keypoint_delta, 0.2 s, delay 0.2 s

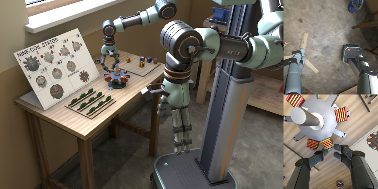R -156 763 1442, 0 100 0, -96 0 -29, 14, tips 0 -16 146, 12 15 147, -12 15 146. L 90 460 556, 0 100 0, -29 0 96, 126, tips 0 75 145, 12 -74 147, -12 -74 147. Base. Camera 835, 2 54 84, 100 -4 0

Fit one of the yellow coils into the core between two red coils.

R499499504506501502495501498t500493501i500502500m500503500 L501500500500500499500500499 B500500500
